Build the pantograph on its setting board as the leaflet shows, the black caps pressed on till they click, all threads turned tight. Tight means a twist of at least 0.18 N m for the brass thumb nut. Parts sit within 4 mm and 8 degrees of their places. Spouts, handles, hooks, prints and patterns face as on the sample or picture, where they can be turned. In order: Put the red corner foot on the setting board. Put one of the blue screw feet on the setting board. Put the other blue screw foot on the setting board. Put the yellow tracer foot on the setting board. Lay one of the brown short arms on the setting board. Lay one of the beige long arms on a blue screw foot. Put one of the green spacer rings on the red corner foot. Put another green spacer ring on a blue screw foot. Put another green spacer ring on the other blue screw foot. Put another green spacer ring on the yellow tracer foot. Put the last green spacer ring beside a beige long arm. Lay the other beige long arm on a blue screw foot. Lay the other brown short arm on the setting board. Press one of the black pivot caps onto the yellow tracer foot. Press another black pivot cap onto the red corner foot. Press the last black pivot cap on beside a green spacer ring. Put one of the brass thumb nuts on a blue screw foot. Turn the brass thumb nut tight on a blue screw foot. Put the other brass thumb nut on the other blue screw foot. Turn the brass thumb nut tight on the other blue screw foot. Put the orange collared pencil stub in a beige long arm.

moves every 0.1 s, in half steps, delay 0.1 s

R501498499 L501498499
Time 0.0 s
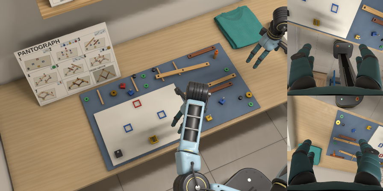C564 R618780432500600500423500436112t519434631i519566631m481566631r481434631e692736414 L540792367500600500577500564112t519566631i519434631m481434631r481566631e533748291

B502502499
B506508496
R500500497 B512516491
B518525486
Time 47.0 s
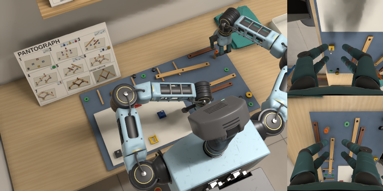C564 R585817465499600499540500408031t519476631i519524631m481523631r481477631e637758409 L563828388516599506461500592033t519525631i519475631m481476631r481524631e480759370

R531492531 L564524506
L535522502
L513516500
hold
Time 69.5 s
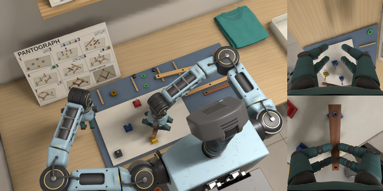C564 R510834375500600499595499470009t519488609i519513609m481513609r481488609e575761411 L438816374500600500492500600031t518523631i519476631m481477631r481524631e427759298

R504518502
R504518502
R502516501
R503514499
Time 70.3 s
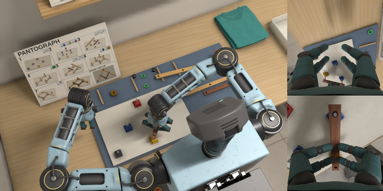C564 R510838376500600499595499470009t519488609i519513609m481513609r481488609e575763411 L438816374500600500492500600031t518523631i519476631m481477631r481524631e427759298

R503508499
R503518499
R503530499
R502534501e492514498
R502532501e492512498
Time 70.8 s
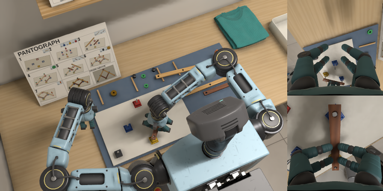C564 R510841375500600499595499470009t519488609i519513609m481513609r481488609e575764411 L438816374500600500492500600031t518523631i519476631m481477631r481524631e427759298

R503526499e495508497
R503516499
hold
Rt500508494i500487490r500511492
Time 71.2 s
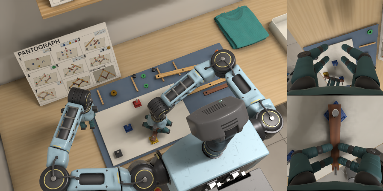C564 R510845376500600499595499470009t519488609i519513609m481513609r481488609e574766411 L438816374500600500492500600031t518523631i519476631m481477631r481524631e427759298

hold
R503500499
hold
Lt500501500
Lt500507502i500494502m500494502r500506502
Lt500520504i500481504m500480504r500520504
Lt500532502i500467502m500468502r500532502
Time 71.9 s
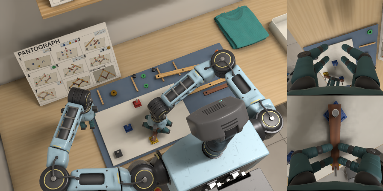C564 R510846376500600500595499470009t519488609i519513609m481513609r481488609e574766411 L438816374500600500492500600033t518524631i519475631m481476631r481524631e427759298

Lt500533499i500467499m500463498r500537498
Lt500524497i500472496
Lt500514497i500484497m500483497
Lr500507498
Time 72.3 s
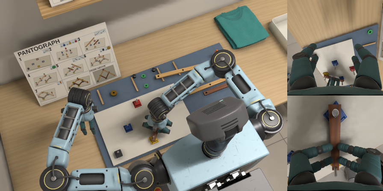C564 R510846376500600500595499470009t519488609i519513609m481513609r481488609e574766411 L438816374500600500492500600101t518560633i519442633m481441633r481559633e427759298

hold
Rt500506495i500490492m500490493r500508494
Rt500502499i500496498m500497498r500503498 L495500506500502500500
R503498499t500499500i500501500m500501500r500499500 L486502515500506500500
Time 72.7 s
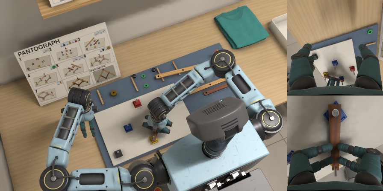C564 R510846376500600500595499470009t519488609i519513609m481513609r481488609e574766411 L438816374500600500492500600112t518566631i519434631m481434631r481565631e427759298

R503486499t500497500i500504500m500504500r500496500 L468508533500514500500
R504472502500502500500t500494500i500506500m500506500r500494500 L451512549500522500500
R511452514500506500500t500493500i500507500m500507500r500492500 L440516562501526503500
R521442533500512500500 L436518564501526503500
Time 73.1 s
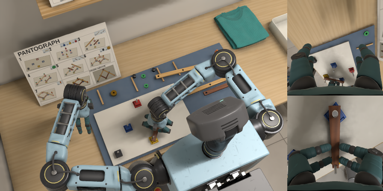C564 R511843376500600500595500470017t519484609i519517609m481517610r481484609e574765411 L432817379501600499500501600112t518566631i519434631m481433631r481566631e427759302

R537448561500522500500 L449520553501522503500
R551464586500530500500 L464518536501516503500
R561480607500536500500 L481512520
R568494619500540500500
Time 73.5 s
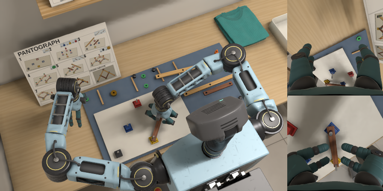C564 R516836386500600499591500458024t519480609i519520609m481521609r481479609e582761414 L424820387500600499511501599112t518566631i519434631m481433631r481566631e427758311

R573502626500544500500 L499500502502502501500
R574508629501544498500 L500498500
R576510630501546498500
R575510632501544498500
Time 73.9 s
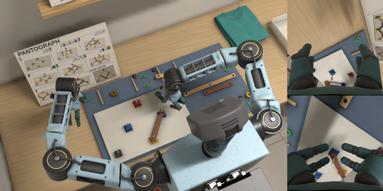C564 R527836406500600499579500438025t519480609i519521610m481521609r481479609e598760418 L423821388500600500512500599112t518566631i519434631m481433631r481566631e427758312

R575508632501546498500
R575508632503544499500e563502496
R576508630503544499500e552502495
R576510630503544499500e540506496
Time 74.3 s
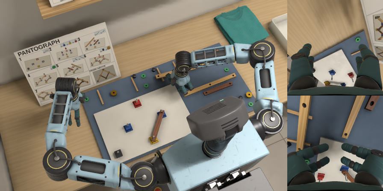C564 R538838427500600499561499421025t519480609i519521610m481521609r481479609e610762418 L423821388500600500512500599112t518566631i519434631m481433631r481566631e427758311

R572510628503544499500e529512496
R570512623503542499500e517510497
R562514607503538499500
R552516589503530499500
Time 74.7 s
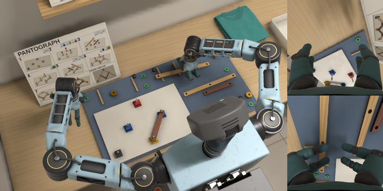C564 R549840447500600499541499409025t519480609i519521609m481521609r481479609e616763417 L423821388500600500512500599112t518566631i519434631m481433631r481566631e427758311

R534518557502520501500
R520520532502512501500
R509516513
hold
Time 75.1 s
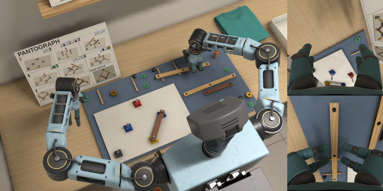C564 R555843457500600499530500405025t519480609i519521609m481521609r481479609e617765417 L423821388500600500512500599112t518566631i519434631m481433631r481566631e427758311

hold
hold
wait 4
R501506498498500504500 Lt500488500i500512500m500512500r500488500
R499516497496500507500
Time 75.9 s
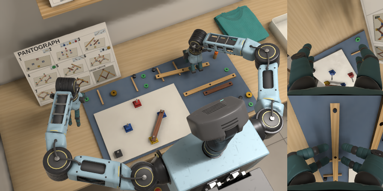C564 R555843457500600500530500404025t519480609i519521609m481521609r481479609e616765417 L423821388500600500512500599112t518566631i519434631m481434631r481565631e427758311

R499528497498500508500 Lt500488500i500511500r500488500
R499536497498500508500 Lt500489500i500510499m500510499r500489500
R502536496 Lt500488497i500510500m500510500r500489499
R502528496 Lt500488493i500511497m500511499r500489495
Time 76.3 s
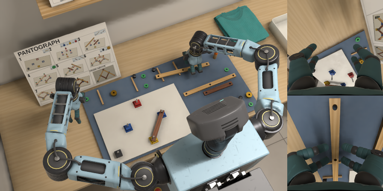C564 R554848457496600498530500404025t519480609i519521609m481521609r481479609e617767417 L423821388500600500512500599085t518550631i519448631m481448631r481551631e427758311

R501518498 Lt500486486i500511491m500511492r500488489
Lt500485483i500513485m500512487r500483482
Lt500488486i500515483m500516482r500485484
Lt500491490i500513486m500513485r500489487
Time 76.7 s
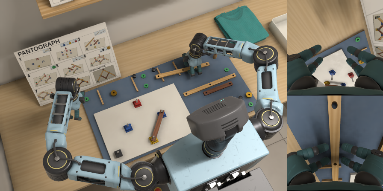C564 R554851457495600498530500404025t519480609i519521609m481521609r481479609e616769417 L423821388500600500512500599053t519531616i519463622m481461624r481534620e427758311

Lt500491495i500510490m500511489r500492492
Lt500497498i500509494m500509493r500492496
Lt500496499i500507497m500508496r500497498
Rt500505501i500495500m500495500r500505500 Li500503498m500502498r500497499
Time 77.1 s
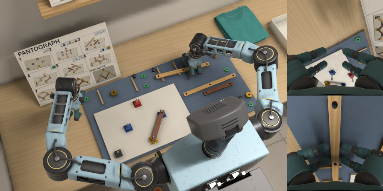C564 R554851457495600498530500404025t519480609i519521609m481521609r481479609e616769417 L423821388500600500512500599032t519523609i519475610m481475610r481524610e427758311

Li500503499m500503499r500498499
Ri500495500m500495500r500505500 Li500503498m500503498r500496498
Rt500505500i500495500m500495500r500505500 Lt500499500i500501500m500501500r500499500
Rt500506500i500495500m500495500r500505500 Lm500501500r500499500
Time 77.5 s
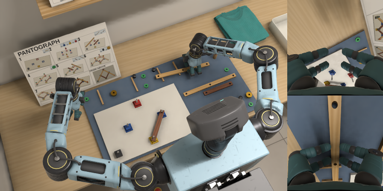C564 R554851457495600498530500404015t519485610i519516609m481516609r481484609e616769417 L423821388500600500512500599026t518521609i519479609m481479609r481521608e427758311

Ri500495500m500495500r500505500
Rt500505500i500495500m500495500r500505500
Rt500501499i500499499m500499499r500505500
Rt500503497i500496496m500496496r500503497
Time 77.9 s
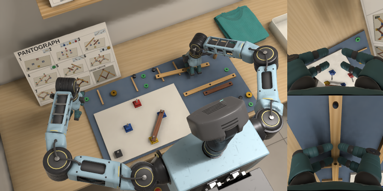C564 R554851457495600498530500405009t519488611i519513611m481513611r481488610e616769417 L423821388500600500512500599025t518520609i519479609m481479609r481521609e427758311

Rt500506495i500491493m500491493r500508494
Rt500509493i500487490m500487490r500512490
Ri500486490r500512490
R504496497
R502488496
R496480494500498500500
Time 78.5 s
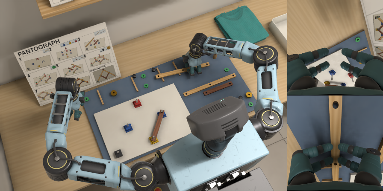C564 R554851457495600498530500404009t519488610i519514610m481513610r481488610e616769417 L423821388500600500512500599025t518520609i519479609m481479609r481521609e427758311

R482472482500492500500
R466470465500486500500
R446470444501478498500
R427470427501472498500
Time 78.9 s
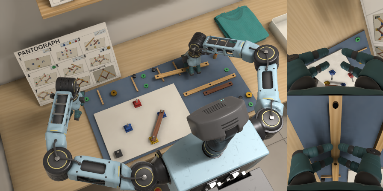C564 R552848455495600498533500406009t519488610i519514610m481513610r481488610e616768417 L423821388500600500512500599025t518520609i519479609m481479609r481521609e427758311

R412470413501468498500
R405470405501464498500
R399470402500462500500
R398470400500460500500
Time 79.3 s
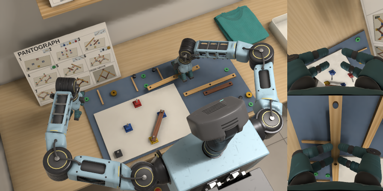C564 R539843443497600498548500412009t519488610i519514610m481513610r481488610e610765418 L423821388500600500512500599025t518520609i519479609m481479609r481521609e427758311

R398472400500460500500e414488497
R398472400500462500500e408484492
R398472400500462500500e406486486
R398472400501462498500
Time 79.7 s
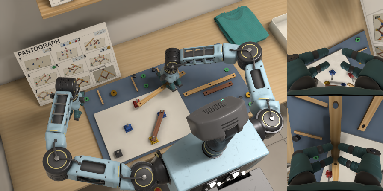C564 R522839427498600498565500424009t519488610i519514610m481513610r481488610e597763418 L423821388500600500512500599025t518520609i519479609m481479609r481521609e427758311

R398470400501460498500
R398470400500460500500
R399470398500460500500r500513489
R399472398502462501500
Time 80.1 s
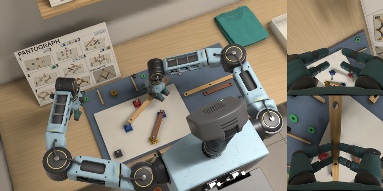C564 R506834412500600498580499440009t519488610i519513610m481513610r481488610e581762414 L423821388500600500512500599025t518520609i519479609m481479609r481521609e427758311

R400474401502462501500
R404480405502464501500
R415492415502468501500
R432506430501474503500
